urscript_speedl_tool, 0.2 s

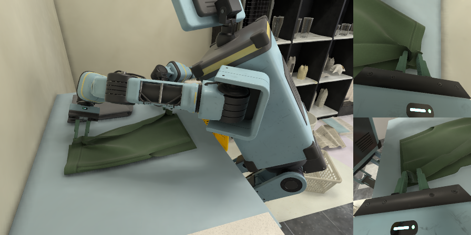R -44 522 965, 23 47 -85, -96 -1 -26, 25. L -371 523 731, -1 63 -77, -92 -31 -24, 24. Base. Camera 573, 0 52 86, 100 0 0

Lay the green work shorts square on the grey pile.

speedl(in_tool([-0.002, -0.016, -0.004, -0.01, 0.00, -0.01]), a=5) # right
rq_move(169) # right
speedl(in_tool([-0.005, 0.008, -0.003, -0.02, -0.01, 0.02]), a=5) # left
rq_move(169) # left
set_base([0.000, 0.000, 0.00])
